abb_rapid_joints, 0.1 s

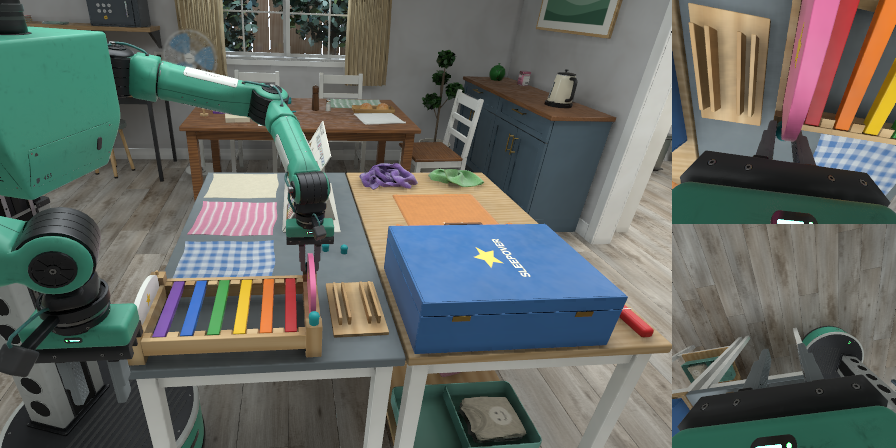R joints 92 74 -100 108 -93 82 -74, 520 -442 239, 0 -1 -100, -95 -32 1, 40. L joints 77 24 -99 80 -100 74 -14, 642 105 102, 0 1 -100, -95 -31 -1, 22. Torso joints 723. Base. Camera 872 -750 688, -17 87 -47, 98 21 4
T_ROB_R: MoveAbsJ [91.6,73.6,-100.0,107.7,-92.5,82.1,-74.3], vmax, fine, tool0;
T_ROB_R: g_MoveTo 40.0;
T_ROB_L: MoveAbsJ [77.4,24.2,-99.3,80.3,-99.8,74.2,-13.5], vmax, fine, tool0;
T_ROB_L: g_MoveTo 21.9;
Set_torso [722.7];
Set_base [0.0,0.0,0.0];

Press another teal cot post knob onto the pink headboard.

T_ROB_L: MoveAbsJ [77.4,24.2,-99.4,80.3,-99.8,74.2,-13.5], vmax, fine, tool0;
T_ROB_L: g_MoveTo 35.2;
